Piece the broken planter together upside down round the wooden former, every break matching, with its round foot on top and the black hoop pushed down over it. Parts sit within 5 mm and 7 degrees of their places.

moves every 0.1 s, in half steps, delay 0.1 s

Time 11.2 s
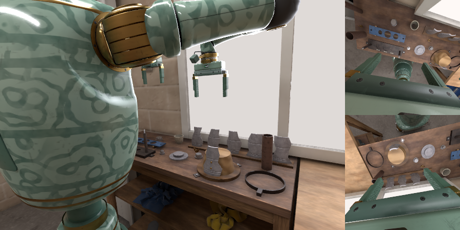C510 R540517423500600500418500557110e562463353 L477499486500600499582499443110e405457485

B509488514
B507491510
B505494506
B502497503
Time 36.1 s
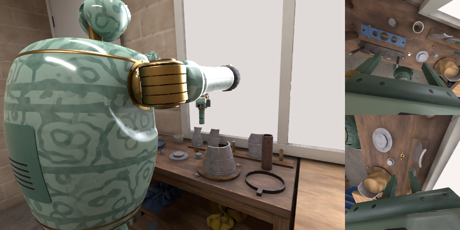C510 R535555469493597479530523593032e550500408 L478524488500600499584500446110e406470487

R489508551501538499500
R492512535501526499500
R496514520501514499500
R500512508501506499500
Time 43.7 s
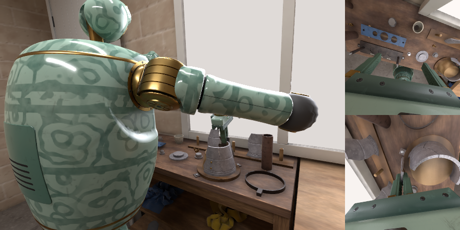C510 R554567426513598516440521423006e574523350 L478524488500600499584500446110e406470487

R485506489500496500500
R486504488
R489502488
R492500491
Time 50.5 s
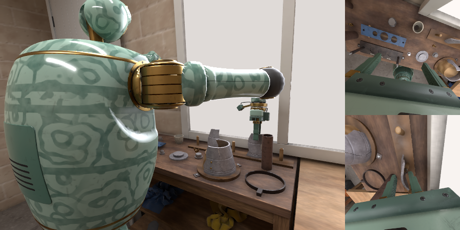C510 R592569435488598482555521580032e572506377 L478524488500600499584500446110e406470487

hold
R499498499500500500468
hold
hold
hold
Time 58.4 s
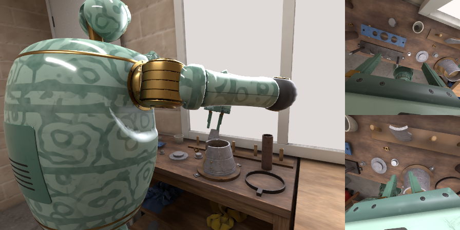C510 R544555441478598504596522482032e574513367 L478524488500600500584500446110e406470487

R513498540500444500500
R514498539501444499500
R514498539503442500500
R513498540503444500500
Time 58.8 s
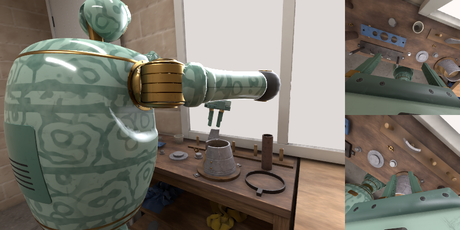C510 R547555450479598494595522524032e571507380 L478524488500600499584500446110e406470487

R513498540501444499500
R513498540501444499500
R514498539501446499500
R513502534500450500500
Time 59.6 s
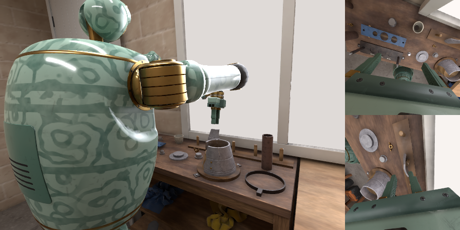C510 R552556465488598482557522579032e557499402 L478524488500600499584500446110e406470487

R500506500500498500500
hold
hold
R500498500
hold
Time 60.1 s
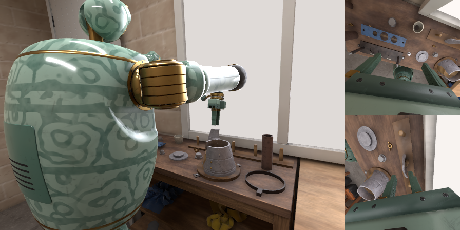C510 R553558466488598482555522581032e556500403 L478524488500600499584500446110e406470487

hold
hold
R499504499
R499512499
R497524497
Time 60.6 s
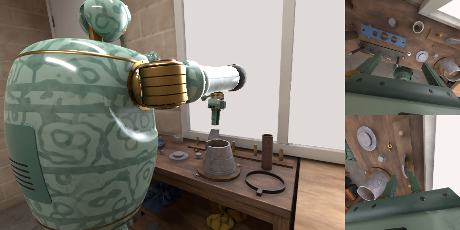C510 R553558466488598482555522581032e556500403 L478524488500600499584500446110e406470487

R496532496501500499500
R496534496
R496534496
R497524497
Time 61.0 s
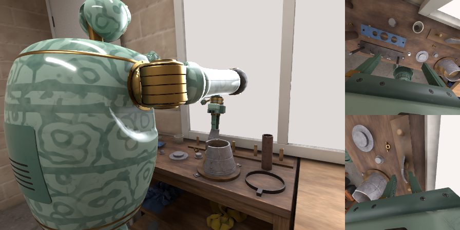C510 R552565465488598482555521581032e556504402 L478524488500600499584500446110e406470487

R499516499
R499506499
hold
hold
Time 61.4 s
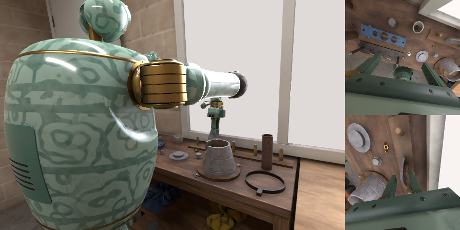C510 R552569465488598482555521581032e556506402 L478524488500600499584500446110e406470487

R501498499500500500468
hold
hold
R499500499
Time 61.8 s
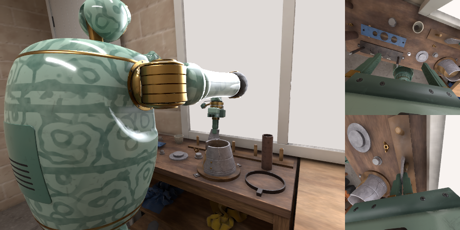C510 R552569465488598482555521581005e556506402 L478524488500600499584500446110e406470487

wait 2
R499498499
R496488496
R489478488500504500500e513498485
R477470475501512499500
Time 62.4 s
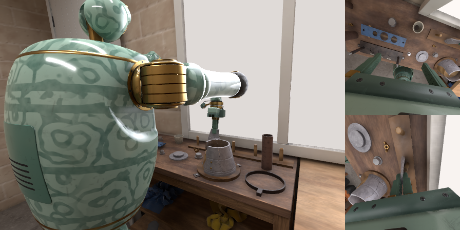C510 R552568465488598482555521581005e557506402 L478524488500600499584500446110e406470487

R466468460500522500500
R454470447501534501500
R446482438501542501500
R442488434499544501500
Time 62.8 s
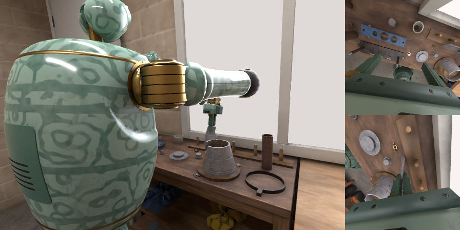C510 R545562457486598486568520571005e564506392 L478524488500600499584499446110e406470487

R440490432497546503500
R440492432499548501500
R443494430499548501500
R451498429499546501500
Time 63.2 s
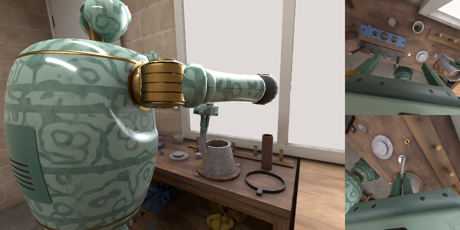C510 R532560442482598491588520544005e570511379 L478524488500600499584499446110e406470487

R458502425499546501500
R472506420499544501500
R485510419500540500500
R497516432500532500500
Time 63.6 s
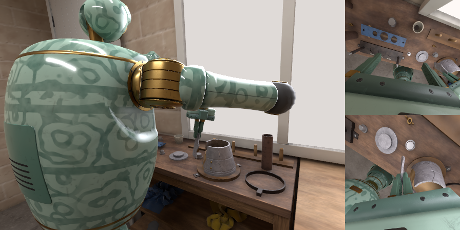C510 R524561426480598498597520512005e574516365 L478524488500600499584499446110e406470487

R505520446499522501500
R508520468499512501500
R508516488
R504508496
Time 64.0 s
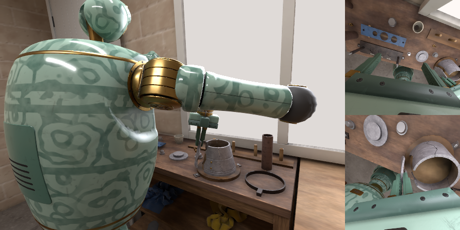C510 R524565414479598502598521494005e575518352 L478524488500600499584499446110e406470487

hold
hold
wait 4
R501500499
R503504497500498500500
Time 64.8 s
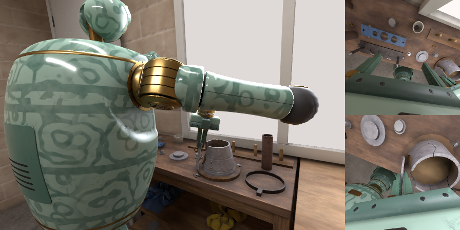C510 R525566414479598502598521494005e575518351 L478524488500600499584500446110e406470487

R507506496501496499500
R512506495501494499500
R514506495
R514504495499498499500
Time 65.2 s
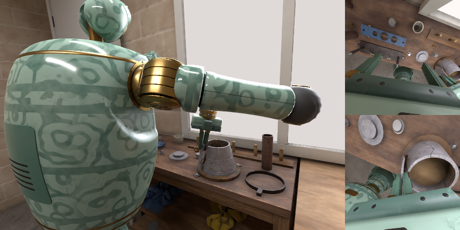C510 R527567413480598502598520497005e575518349 L478524488500600499584500446110e406470487

R511502498
R510500499
R507500499
R504500499
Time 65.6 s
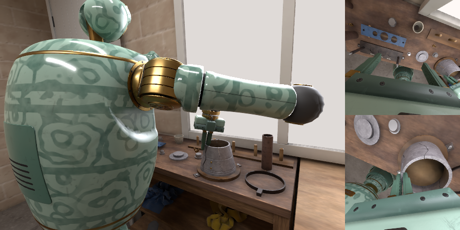C510 R529568413480598501598520498005e575518348 L478524488500600499584500446110e406470487

hold
hold
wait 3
R500502500500500500540
R500502500500500500540
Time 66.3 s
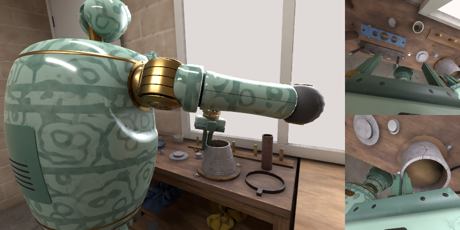C510 R530568413480598501598520498006e575517348 L478524488500600499584500446110e406470487

R499500499501500499540
R499498499501500499522
hold
hold
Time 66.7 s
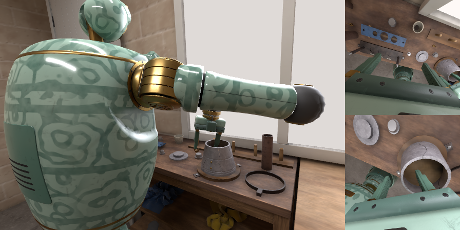C510 R530568413480598501598520498068e575518347 L478524488500600499584500446110e406470487

R501494499
R501482499
R504466499
R508452500
R504452507500502500500
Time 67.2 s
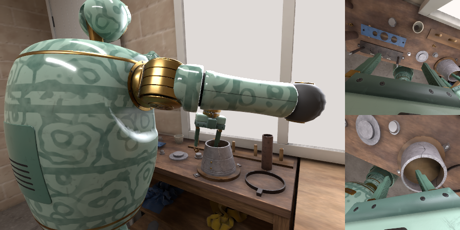C510 R531564413480598501598520498068e575516347 L478524488500600499584500446110e406470487

R491464517499506499500
R476482536499510496500
R460496554499516493500
R448508567499518490500
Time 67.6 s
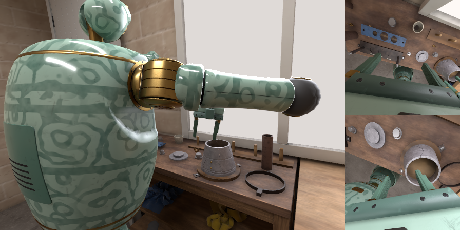C510 R530557415481598502598519494068e576514354 L478524488500600499584500446110e406470487

R440520577498520489500
R437530580498522489500e459530614
R437540580498522489500
R440546574498520489500
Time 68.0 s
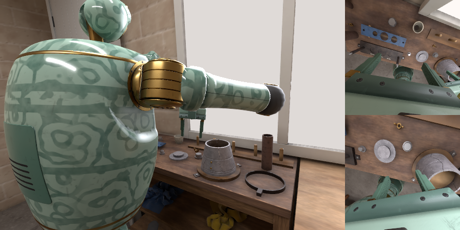C510 R517561433491600502597510478068e570518378 L478524488500600499584500446110e406470487

R445546567499518490500
R457550553500516492500
R472556534500510494500e468522533
R485554519e481516515
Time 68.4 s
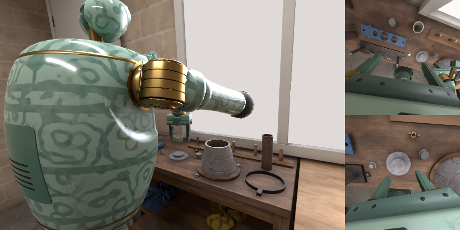C510 R505571447499600500593501465068e558523396 L478524488500600499584500446110e406470487

R495540507500502500500e493514501
R499522499
hold
R500502500
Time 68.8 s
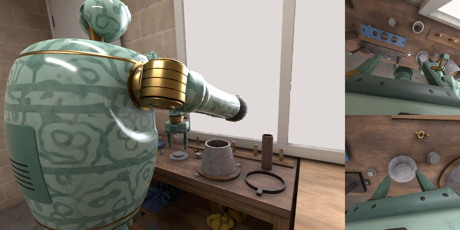C510 R503580450500600500593500462068e555526398 L478524488500600499584500446110e406470487

R500500500
hold
hold
R499504499
R499508499
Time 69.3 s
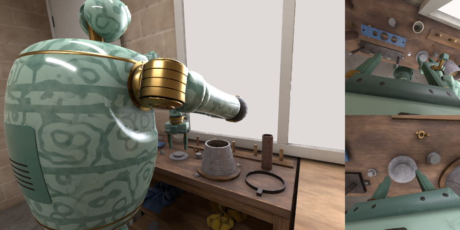C510 R503580450500600500593500462068e555527398 L478524488500600499584500446110e406470487

R500516497
R500524497
R501528499501500499500
R500526500e499504499
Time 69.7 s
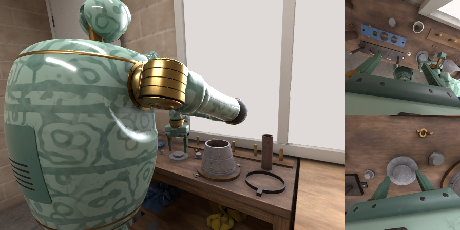C510 R503585450500600500593500462068e554529397 L478524488500600499584500446110e406470487

R499518499e501498501
R499510499e501496501
hold
R500500500
